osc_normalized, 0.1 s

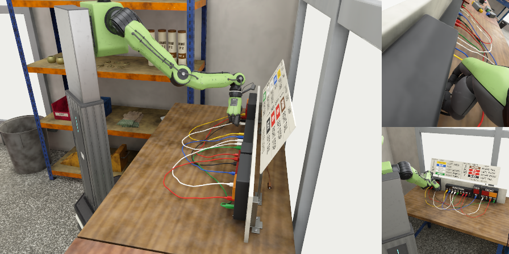R 471 -517 36, 19 0 -98, -81 -56 -16, 0, tips 16 40 106, 19 55 108, 7 45 63, -10 43 55. Base. Camera -520 -1514 697, 52 73 -44, 82 -58 0

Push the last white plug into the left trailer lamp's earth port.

[0.015, -0.017, 0.006, 0.000, 0.000, 0.000, 0.99, 0.000, 0.000, 0.000, 0.000, 0.000, 0.000, 0.000, 0.000, 0.000, 0.000, 0.000, 0.000, 0.000, 0.000, 0.000]
